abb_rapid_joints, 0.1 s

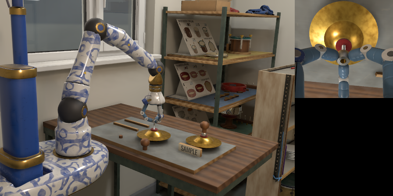R joints -22 22 -40 112 17 53 -96, 461 -84 967, 0 0 -100, 36 93 0, 18, tips 0 -19 132, 15 9 132, -13 7 132. Torso joints 523. Base. Camera -712 -1019 1433, 75 62 -23, 65 -76 3
MoveAbsJ [-21.6,21.6,-40.0,111.5,17.2,52.9,-95.6], vmax, fine, tool0;
g_MoveTo 17.8;
Set_thumb [0.0,-18.5,131.8];
Set_index [14.6,8.5,132.0];
Set_middle [-13.3,7.4,132.0];
Set_torso [523.1];
Set_base [0.0,0.0,0.0];

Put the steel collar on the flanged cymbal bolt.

MoveAbsJ [-21.6,22.0,-39.9,111.3,17.1,52.7,-95.6], vmax, fine, tool0;
g_MoveTo 3.1;
Set_thumb [0.0,-13.2,129.2];
Set_index [6.4,3.9,126.8];
Set_middle [-5.1,2.9,126.1];
